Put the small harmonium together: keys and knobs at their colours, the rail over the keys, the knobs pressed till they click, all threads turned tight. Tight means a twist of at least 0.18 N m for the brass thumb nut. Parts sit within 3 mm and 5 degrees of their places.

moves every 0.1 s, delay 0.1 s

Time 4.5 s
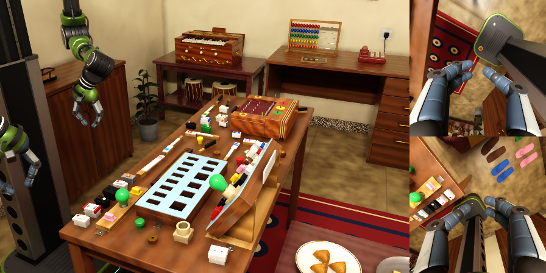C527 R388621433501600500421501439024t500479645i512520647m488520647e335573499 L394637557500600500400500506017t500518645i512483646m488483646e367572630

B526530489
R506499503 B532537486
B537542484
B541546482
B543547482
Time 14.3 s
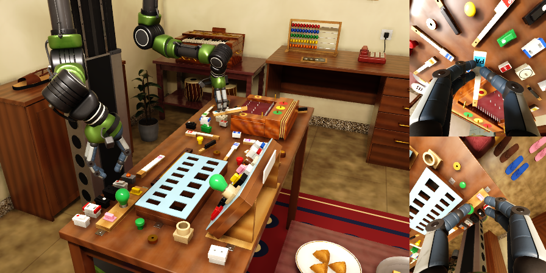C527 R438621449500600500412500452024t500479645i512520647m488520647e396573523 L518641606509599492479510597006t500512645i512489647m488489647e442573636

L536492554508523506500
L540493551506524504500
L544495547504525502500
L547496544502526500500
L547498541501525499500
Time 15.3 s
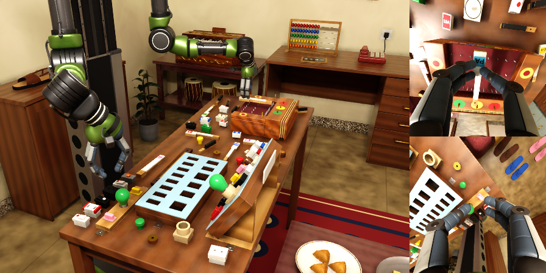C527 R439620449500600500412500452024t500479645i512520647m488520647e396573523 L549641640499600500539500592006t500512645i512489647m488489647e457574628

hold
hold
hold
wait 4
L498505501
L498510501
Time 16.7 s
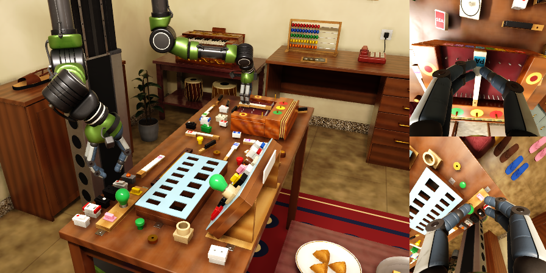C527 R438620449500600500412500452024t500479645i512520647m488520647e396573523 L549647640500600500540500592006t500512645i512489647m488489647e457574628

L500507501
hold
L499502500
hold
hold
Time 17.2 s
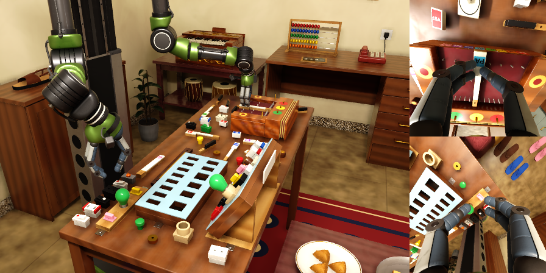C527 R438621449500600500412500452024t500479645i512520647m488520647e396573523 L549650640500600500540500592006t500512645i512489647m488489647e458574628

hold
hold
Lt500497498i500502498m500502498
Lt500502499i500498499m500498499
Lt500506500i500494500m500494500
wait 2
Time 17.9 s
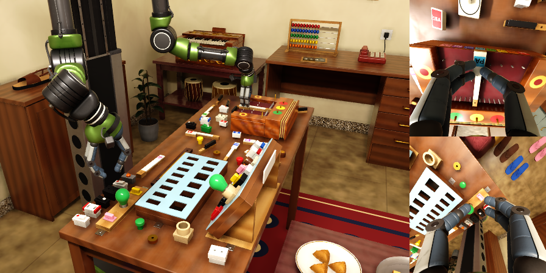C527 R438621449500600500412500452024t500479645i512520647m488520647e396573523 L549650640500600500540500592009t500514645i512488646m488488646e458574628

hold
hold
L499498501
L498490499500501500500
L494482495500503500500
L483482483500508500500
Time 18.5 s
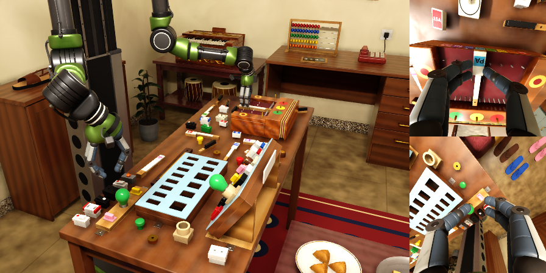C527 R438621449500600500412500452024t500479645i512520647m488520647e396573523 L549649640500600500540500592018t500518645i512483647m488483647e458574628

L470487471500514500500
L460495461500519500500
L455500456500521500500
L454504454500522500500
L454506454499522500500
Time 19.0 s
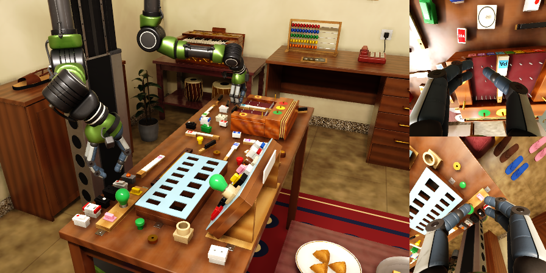C527 R438621449500600500412500452024t500479645i512520647m488520647e396573523 L537644628500600500558500582018t500518645i512483647m488483647e443573631

L454507454499523500500
L454508454499523500500
L454507454499523500500
L454507454499522500500
L454507453499522501500
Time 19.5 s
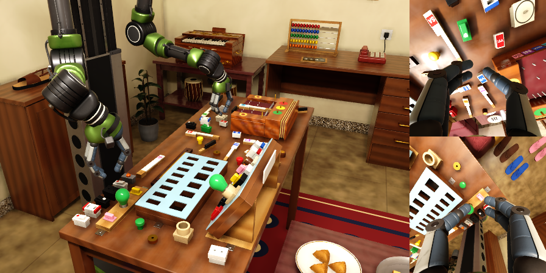C527 R438621449500600500412500452024t500479645i512520647m488520647e396573523 L517647607501600501582499557018t500518645i512483647m488483647e433570644

L454507453499522501500
L453507453499522501500
L453507453499522501500
L453507453499522501500
L453507453499523501500
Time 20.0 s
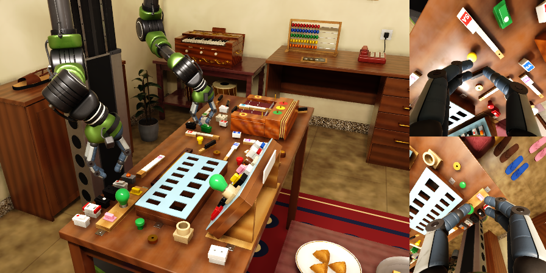C527 R438621449500600500412500452024t500479645i512520647m488520647e396573523 L497650587501600501596499528018t500518645i512483647m488483647e442569655

L453507452499523501500
L453507453499522501500
L453507452499522501500
L453507453500522501500
L453507452500522501500
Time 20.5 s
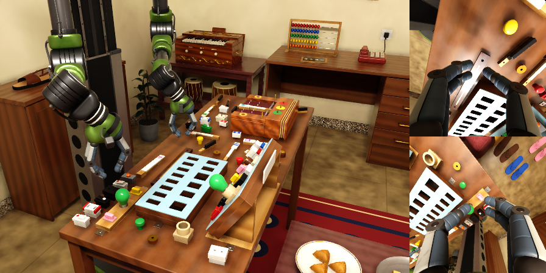C527 R438621449500600500412500452024t500479645i512520647m488520647e396573523 L477653567501600500600499494018t500518645i512483647m488483647e455572650

L453507453500522501500
L455507455499522501500
L459507459499520501500
L468508468499516501500
L477508477500511501500
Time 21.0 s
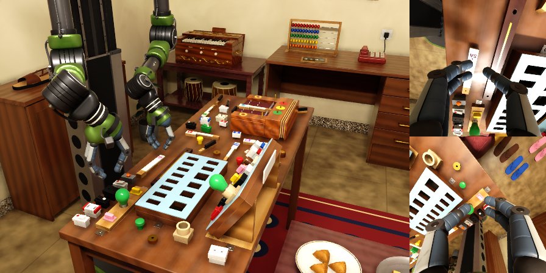C527 R438621449500600500412500452024t500479645i512520647m488520647e396573523 L457657546501600500593499462018t500518645i512483647m488483647e457574633

L486506487500506501500
L493503494500503501500
hold
hold
hold
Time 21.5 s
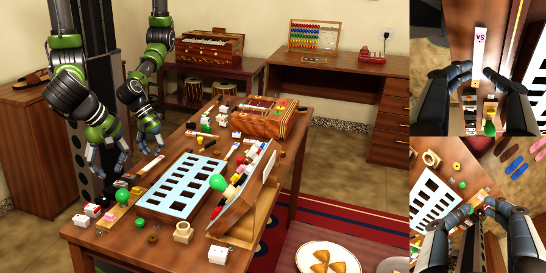C527 R438621449500600500412500452024t500479645i512520647m488520647e396573523 L451659540500600501588500453018t500518645i512483647m488483647e456574627

hold
hold
L499506501
L499513501499501500500
L498517501
L499518501
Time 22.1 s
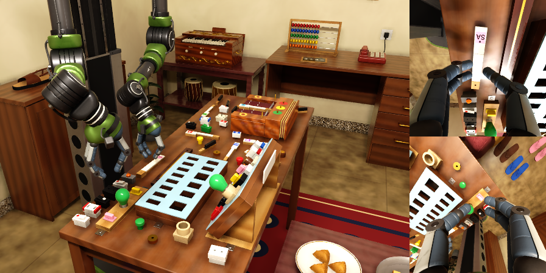C527 R438621449500600500412500452024t500479645i512520647m488520647e396573523 L451662540500600500588500452018t500518645i512483647m488483647e455574626

L499516500
L500513500
L500508501
hold
hold
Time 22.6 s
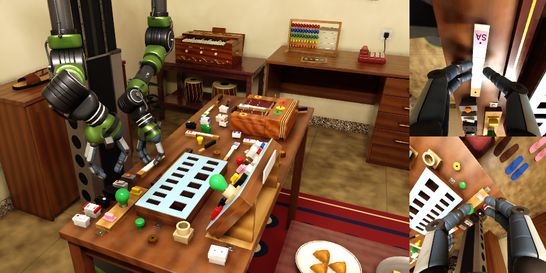C527 R438621449500600500412500452024t500479645i512520647m488520647e396573523 L451668540500600500588500452018t500518645i512483647m488483647e455574623

hold
Lt500496500i500504500m500504500
Li500505500m500505500
Lt500495500m500505500
Lt500495500i500505500m500505500
Lt500495500i500505500m500506500
Lt500495500i500505500
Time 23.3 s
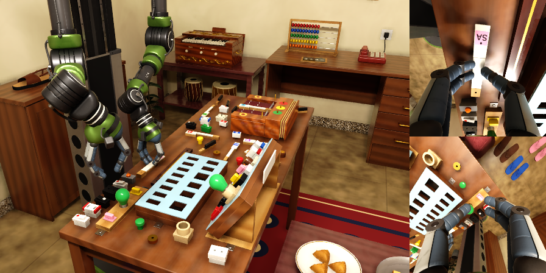C527 R438621449500600500412500452024t500479645i512520647m488520647e396573523 L451668540500600500588500452009t500513645i512487647m488487647e455574623

Lt500500499i500506500m500506500
Lt500497499i500503499m500503499
Lt500494497i500505497m500505497
Lt500491497i500505497m500505497
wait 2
L499495502
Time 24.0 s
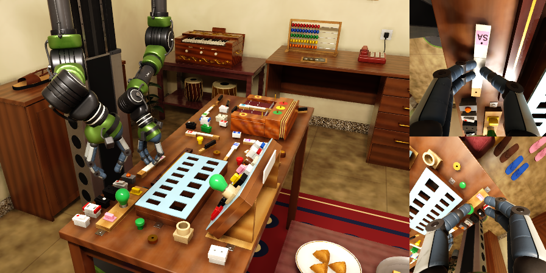C527 R438621449500600500412500452024t500479645i512520647m488520647e396573523 L451668539500600500588500452006t500512646i512489647m488490647e455574624

L499490502
L499485501
L500485501
L500489501
hold
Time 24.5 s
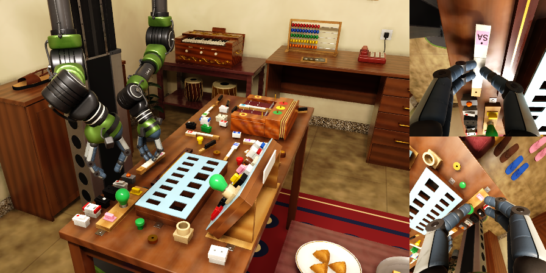C527 R438621449500600500412500452024t500479645i512520647m488520647e396573523 L450663540500600500588500452006t500512646i512489647m488490647e455574625

hold
hold
L500489501
L500477501
L501461502
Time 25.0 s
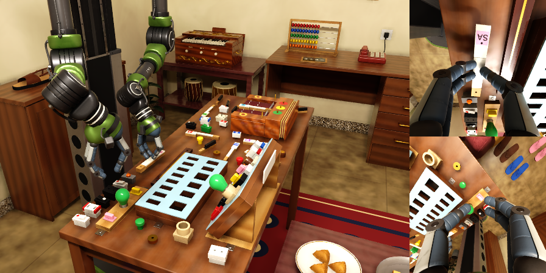C527 R438621449500600500412500452024t500479645i512520647m488520647e396573523 L450661540500600500588500452006t500512646i512489647m488490647e455574626

L502451504500499500500
L509444509500495499500
L517444515500491499500
L529454525500486500500
L539466533501482500500
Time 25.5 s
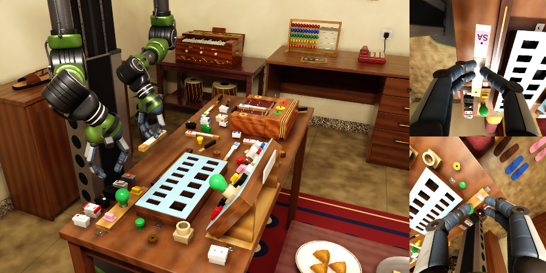C527 R438621449500600500412500452024t500479645i512520647m488520647e396573523 L454639543500600499591499458006t500512646i512489647m488490647e457574633

L547481539501478500500
L550491542500476500500
L551497543500475499500
L551499544500475499500
L551500543501475499500
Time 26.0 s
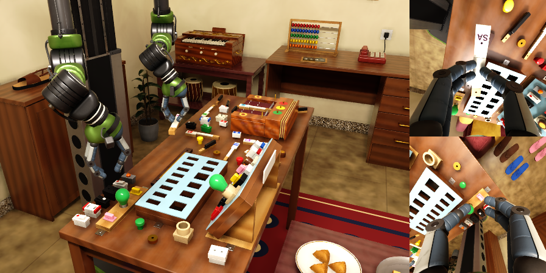C527 R438621449500600500412500452024t500479645i512520647m488520647e396573523 L475632559500600500600500490006t500512646i512489647m488490647e456572646

L551500543501475499500
L551500542500476499500
L551500543500476499500
L551500543500475499500
L552501543501475499500
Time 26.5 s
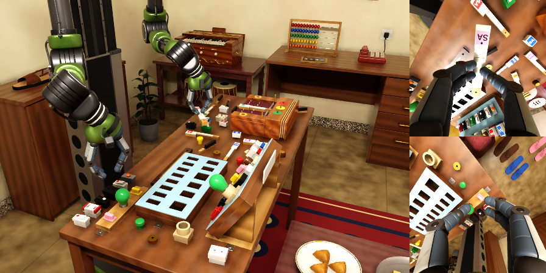C527 R438621449500600500412500452024t500479645i512520647m488520647e396573523 L498632577499600499596501527006t500512646i512489647m488490647e446571652

L552501543501475499500
L552501543501475499500
L552500543501475499500
L552500543501475499500
L552500543501476499500
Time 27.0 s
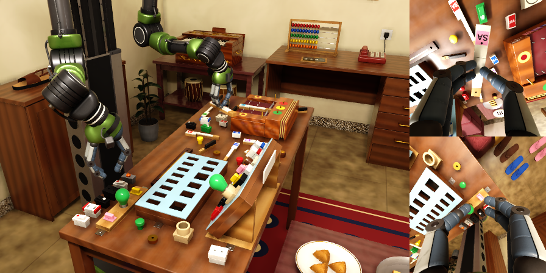C527 R438621449500600500412500452024t500479645i512520647m488520647e396573523 L520632595499600500580501560006t500512646i512489647m488490647e441572642

L552500543501476499500
L553501543501475499500
L552503543501475499500
L547510539501478499500
L539518533501482499500
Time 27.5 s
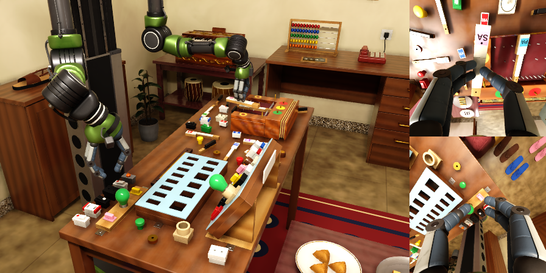C527 R438621449500600500412500452024t500479645i512520647m488520647e396573523 L543633613500600500552500585006t500512646i512489647m488490647e451574630

L525523521501488499500
L512524510
L503517503
L500509501
hold
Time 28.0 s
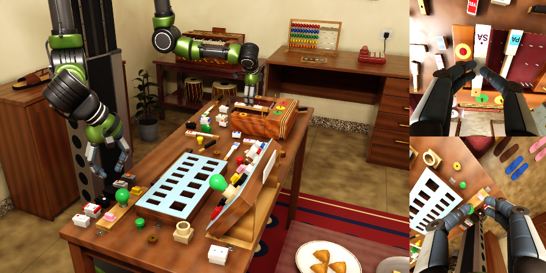C527 R438620449500600500412500452024t500479645i512520647m488520647e396573523 L551642620500600501540500591006t500512646i512489647m488490647e461574627

hold
L500500500
hold
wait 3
L499504501499500500500
L499509501
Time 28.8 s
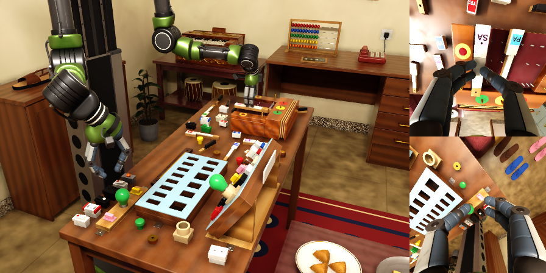C527 R438621449500600500412500452024t500479645i512520647m488520647e396573523 L551642620500600501540499591006t500512646i512489647m488490647e461574626

L500512501
L500512501
L500510501
L499508501
L499507501
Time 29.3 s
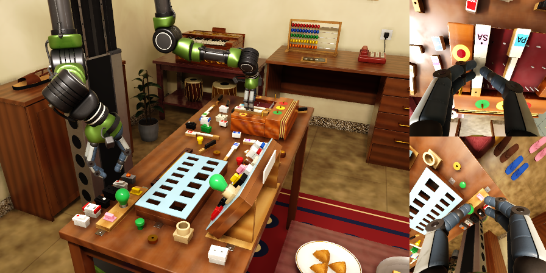C527 R438621449500600500412500452024t500479645i512520647m488520647e396573523 L551647620500600500540500591006t500512646i512489647m488490647e462574626

L498508500
hold
hold
hold
L498501501
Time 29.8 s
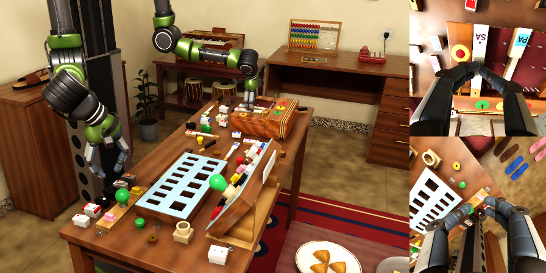C527 R438621449500600500412500452024t500479645i512520647m488520647e396573523 L552647620501600500540499591002t500510645i512495645m488488647e463574626

L498495501
L498489501
L499484501
L499486501
L499491500
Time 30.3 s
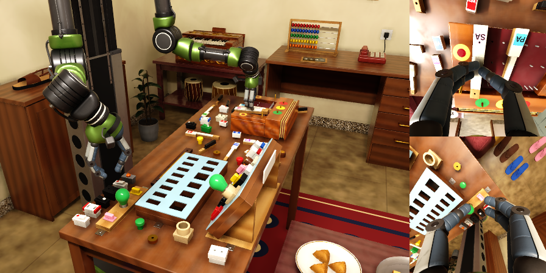C527 R439621449500600500412500452024t500479645i512520647m488520647e396573523 L551645620500600500541500591002t500510645i512495645m488487648e462574626

hold
hold
hold
hold
L499499501
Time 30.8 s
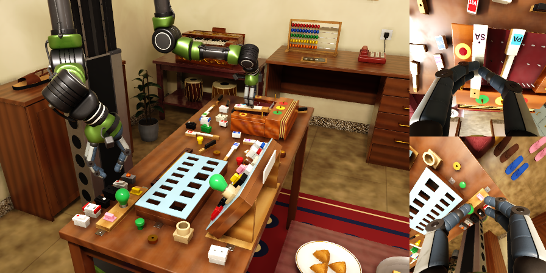C527 R438621449500600500412500452024t500479645i512520647m488520647e396573523 L551643620500600500540500591002t500510645i512495645m488487648e462574626

hold
hold
hold
hold
L499501502500501502500
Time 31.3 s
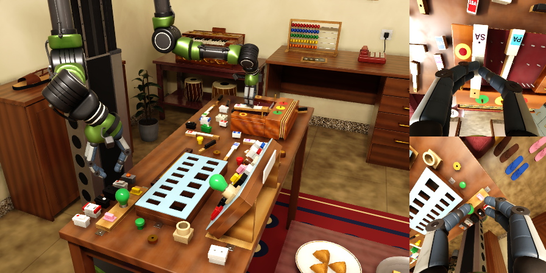C527 R438620449500600500412500452024t500479645i512520647m488520647e396573523 L551643620500600500540500591002t500510645i512495645m488487648e461574626

L499503504501501503500
L499508504
L499512503501500502500
L499512502
L499510501
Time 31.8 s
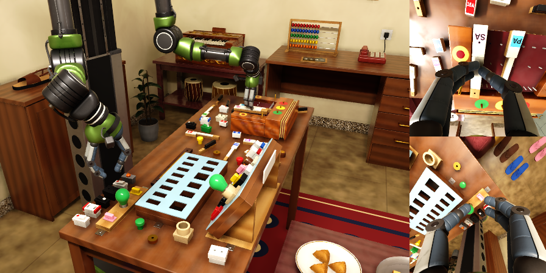C527 R438621449500600500412500452024t500479645i512520647m488520647e396573523 L551646621497600501541500591002t500510645i512495645m488487648e463574626

L499508501
L499507501
L499505501
hold
hold
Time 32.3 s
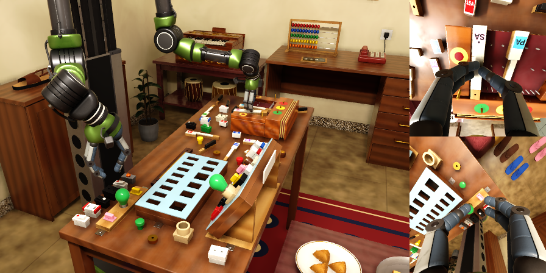C527 R438621449500600500412500452024t500479645i512520647m488520647e396573523 L551648621497600501541500591002t500510645i512495645m488487648e464574626

hold
L500498501
L500491501
L500485501
L499483501
L498487500
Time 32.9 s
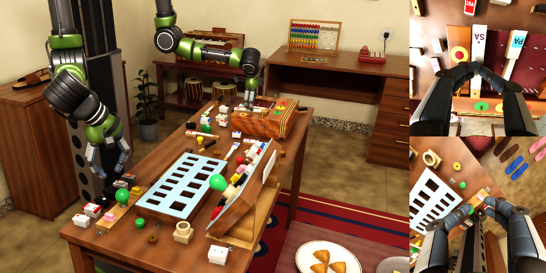C527 R439621449500600500412500452024t500479645i512520647m488520647e396573523 L551646621497600501541500591001t500509645i512495645m488487648e463574626

L498492500
hold
hold
hold
hold
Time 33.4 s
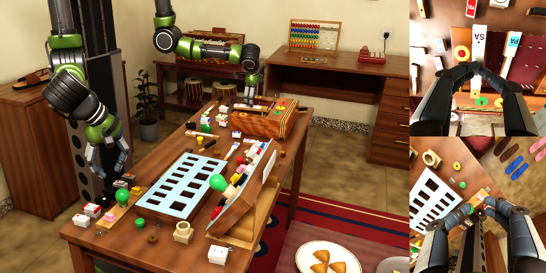C527 R438621449500600500412500452024t500479645i512520647m488520647e396573523 L551642621497600501541500591001t500509645i512495645m488487648e463574626

hold
hold
L500501501500501501500
L502504500501502502500
L502509500501502502500
L501512500
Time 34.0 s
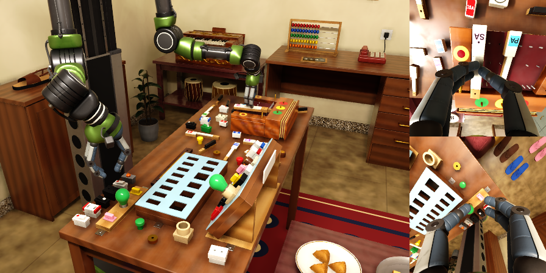C527 R438620449500600500412500452024t500479645i512520647m488520647e396573523 L551643621495600502542500591001t500509645i512495645m488487648e464574626

L500512501
L500510501
L499508501500500500500
L499507501
hold
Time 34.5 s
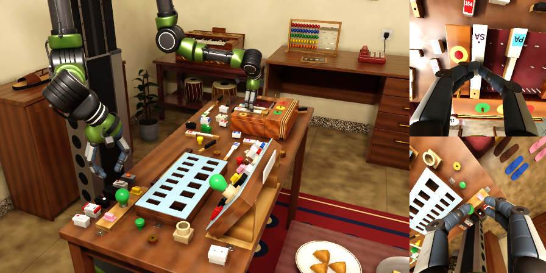C527 R438620449500600500412500452024t500479645i512520647m488520647e396573523 L552648621495600502543500590001t500509645i512495645m488486648e465574625

L500504501
hold
hold
L499499501
hold
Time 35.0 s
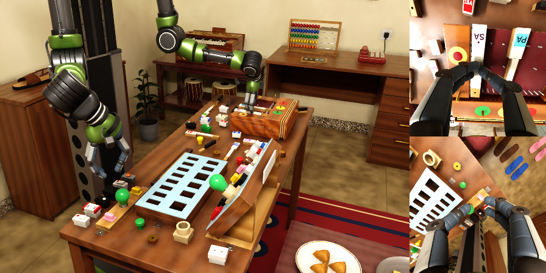C527 R439621449500600500412500452024t500479645i512520647m488520647e396573523 L552649621494600502543500590001t500509645i512495645m488486648e466574625

Lt500497498i500499500m500508497
Lt500501499i500495501m500504498
Lt500506501i500491502m500499499
Lt500508501i500490502m500497499
hold
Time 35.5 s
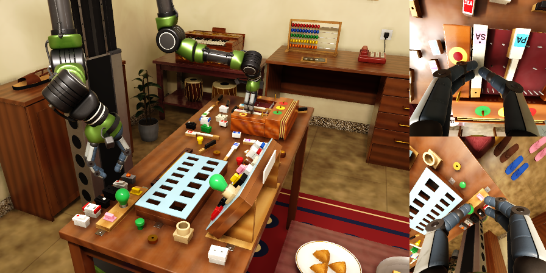C527 R438621449500600500412500452024t500479645i512520647m488520647e396573523 L552649621494600502543500590006t500512645i512490646m488487647e466574625

hold
hold
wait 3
L499496501
L499489501
L499483501
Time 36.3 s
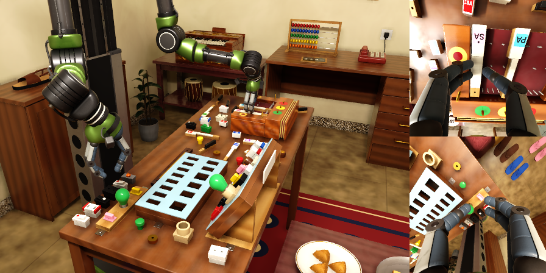C527 R438621449500600500412500452024t500479645i512520647m488520647e396573523 L552649621494600502543500590016t500517645i512484647m488484647e466574625

L499481500
L499485500
L500490500
hold
hold
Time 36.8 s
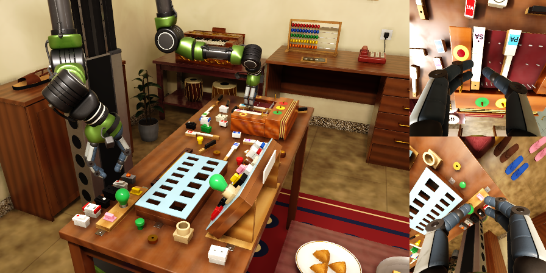C527 R438621449500600500412500452024t500479645i512520647m488520647e396573523 L552643621495600502543500590016t500517645i512484647m488484647e464574626

hold
hold
L499490503t500501500i500499500m500499500
L500482508500499500500
L503482523500497500500
L507488539500495499500
